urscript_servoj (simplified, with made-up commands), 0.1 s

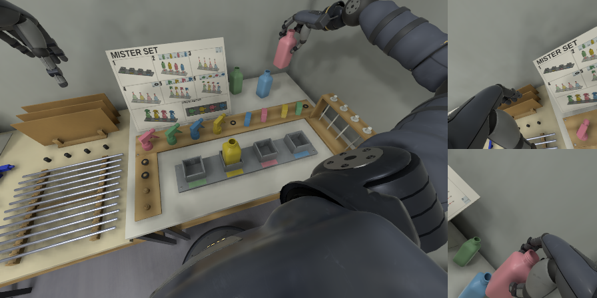R joints 32 93 -25 84 106 -38 -16, 555 -595 254, 41 1 -91, 91 4 41, 50, tips 15 14 124, 24 79 125, 6 79 125, -10 42 56, -22 42 51. L joints 101 27 -70 89 67 -97 56, 601 95 334, 0 0 -100, -100 0 0, 96, tips 15 12 123, 21 -106 124, 4 -106 125, -13 -107 122, -28 -104 102. Torso joints 629. Base. Head -31 56. Camera 110 -38 528, 48 -29 -83, -52 -85 0
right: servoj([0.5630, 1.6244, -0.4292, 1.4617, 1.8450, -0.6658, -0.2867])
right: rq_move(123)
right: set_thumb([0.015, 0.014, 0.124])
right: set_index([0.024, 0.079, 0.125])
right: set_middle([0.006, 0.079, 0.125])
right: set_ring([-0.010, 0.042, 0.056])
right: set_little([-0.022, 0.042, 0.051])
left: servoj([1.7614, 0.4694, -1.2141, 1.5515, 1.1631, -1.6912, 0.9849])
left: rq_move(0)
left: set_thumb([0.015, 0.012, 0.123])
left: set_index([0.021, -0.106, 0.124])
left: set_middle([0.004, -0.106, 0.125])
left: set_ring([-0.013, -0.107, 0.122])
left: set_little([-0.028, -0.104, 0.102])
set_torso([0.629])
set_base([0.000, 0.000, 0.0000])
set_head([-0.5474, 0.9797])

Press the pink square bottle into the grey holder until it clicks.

right: servoj([0.6956, 1.7602, -0.7115, 1.5539, 2.2634, -0.6004, -0.6325])
right: rq_move(162)
right: set_thumb([0.017, 0.046, 0.116])
right: set_index([0.023, 0.062, 0.123])
right: set_middle([0.006, 0.065, 0.121])
right: set_ring([-0.011, 0.043, 0.056])
right: set_little([-0.021, 0.041, 0.052])
left: servoj([1.7633, 0.4669, -1.2145, 1.5492, 1.1628, -1.6925, 0.9849])
set_torso([0.628])
set_base([0.000, 0.000, 0.0002])
